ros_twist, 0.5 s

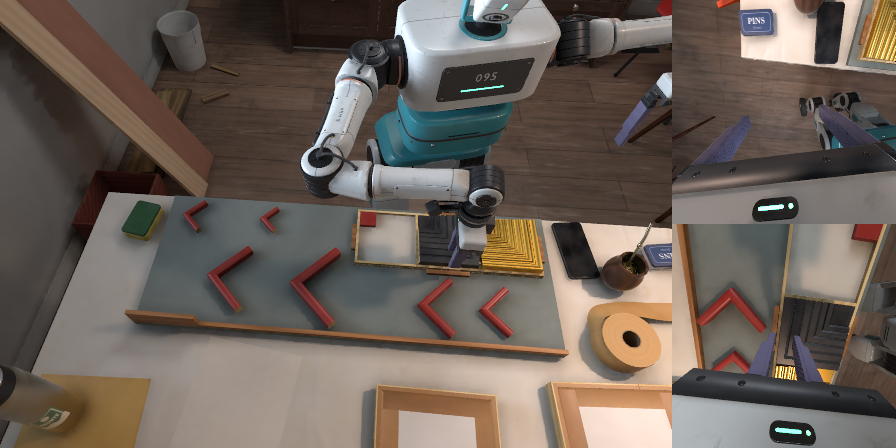R 447 -110 74, 1 0 -100, -97 26 -1, 32. L 291 365 212, 0 0 -100, 0 -100 0, 128. Base. Camera 871 -448 975, -52 8 -85, 16 99 -1

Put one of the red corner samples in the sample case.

right_twist: {linear: {x: -0.029, y: -0.217, z: 0.032}, angular: {x: 0.00, y: 0.01, z: -1.02}}
right_gripper: {position: 0.026}
left_twist: {linear: {x: 0.000, y: 0.000, z: 0.000}, angular: {x: 0.00, y: 0.00, z: 0.00}}
left_gripper: {position: 0.128}
cmd_vel: {linear: {x: 0.000, y: 0.000}, angular: {z: 0.000}}
